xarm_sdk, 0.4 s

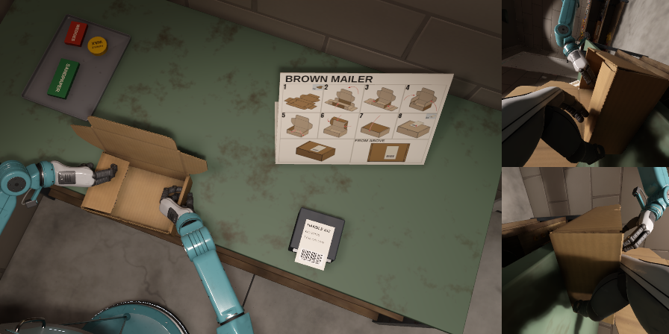R 558 -58 842, 70 4 -71, -3 100 2, 10, tips 13 31 124, 21 53 123, 4 59 124. L 535 164 898, 61 -12 -79, -11 97 -23, 55, tips 15 -12 125, 19 -82 125, 4 -81 126. Base. Camera 324 -338 2173, 27 10 -96, 36 -93 0
right.set_servo_cartesian([557.9, -58.0, 841.5, 178.1, 44.4, -179.9])
right.set_gripper_position(89)
right.move_thumb(12.7, 31.3, 124.2)
right.move_index(21.0, 53.1, 123.0)
right.move_middle(4.4, 59.5, 123.8)
left.set_servo_cartesian([535.4, 164.2, 897.8, -164.0, 35.0, -164.3])
left.set_gripper_position(484)
left.move_thumb(14.8, -11.7, 124.6)
left.move_index(19.2, -81.9, 125.3)
left.move_middle(4.1, -80.8, 125.7)
base.move(0.0, 0.0, 0.0)

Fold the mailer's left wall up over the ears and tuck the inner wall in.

right.set_servo_cartesian([554.1, -57.3, 828.1, 177.2, 44.7, -179.8])
right.set_gripper_position(0)
right.move_thumb(15.5, 42.6, 120.7)
right.move_index(21.0, 52.5, 122.8)
right.move_middle(4.4, 59.4, 123.8)
left.set_servo_cartesian([531.0, 163.3, 894.3, -152.9, 33.5, -158.6])
left.set_gripper_position(461)
left.move_thumb(14.9, -13.2, 124.5)
left.move_index(21.4, -79.9, 125.3)
left.move_middle(4.1, -80.8, 125.2)
